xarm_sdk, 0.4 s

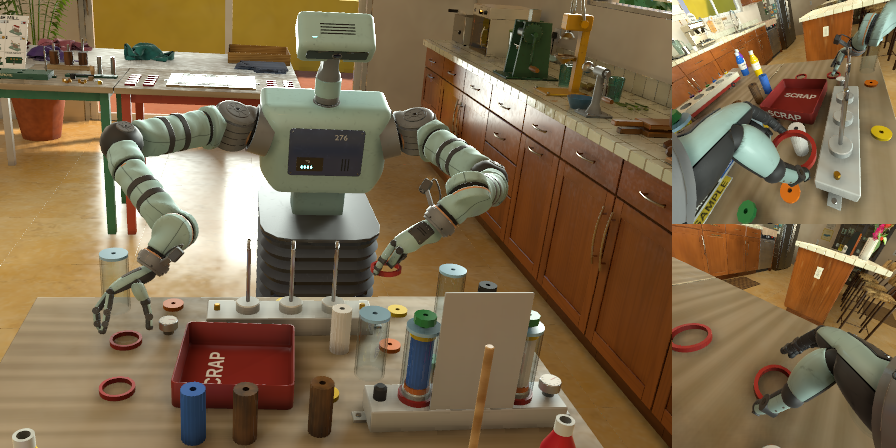R 633 -424 836, 50 6 -87, 11 -99 0, 71, tips 13 -3 104, 17 79 107, 3 82 105. L 634 63 964, -36 -34 -87, -69 72 0, 35, tips 12 -7 105, 13 -71 106, 5 -38 53. Base. Camera 1814 -223 1518, -92 14 -37, 13 99 7
right.set_servo_cartesian([632.7, -424.5, 836.4, -179.8, -30.0, 6.0])
right.set_gripper_position(752)
right.move_thumb(12.9, -3.4, 104.2)
right.move_index(17.3, 78.7, 107.1)
right.move_middle(3.5, 82.3, 105.2)
left.set_servo_cartesian([633.8, 63.2, 964.3, 179.9, -29.8, -136.1])
left.set_gripper_position(373)
left.move_thumb(12.5, -6.5, 104.7)
left.move_index(12.8, -71.2, 105.5)
left.move_middle(5.2, -37.8, 52.7)
base.move(0.0, 0.0, 0.0)

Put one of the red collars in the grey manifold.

right.set_servo_cartesian([632.7, -424.5, 836.3, -179.9, -30.0, 6.0])
right.set_gripper_position(753)
right.move_thumb(12.9, -3.4, 104.7)
right.move_index(17.4, 81.8, 105.1)
right.move_middle(3.5, 82.7, 105.2)
left.set_servo_cartesian([593.9, -10.4, 1005.3, 179.9, -30.0, -136.3])
left.set_gripper_position(214)
left.move_thumb(13.7, -33.2, 100.6)
left.move_index(14.9, -45.7, 101.5)
left.move_middle(5.2, -37.3, 53.4)
base.move(0.0, -0.1, 0.0)
